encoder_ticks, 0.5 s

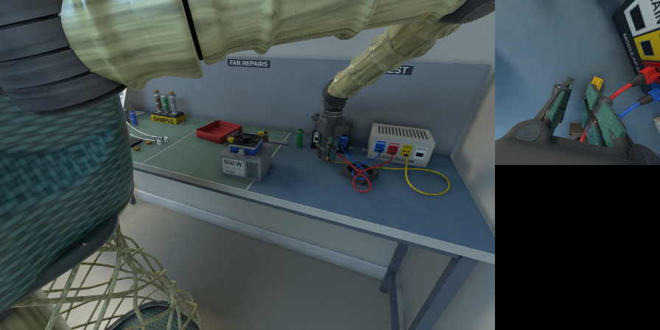R joints 103 42 49 92 100 58 -12, 788 -290 890, -1 0 -100, 82 -57 0, 25. Torso joints 759. Base. Camera -29 -564 1318, 67 54 -50, 62 -78 -2
3219,2524,2603,3099,3186,2706,1917,25,759,0,0,2048

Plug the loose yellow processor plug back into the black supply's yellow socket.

3199,2515,2610,3045,3204,2706,1873,25,759,0,0,2048
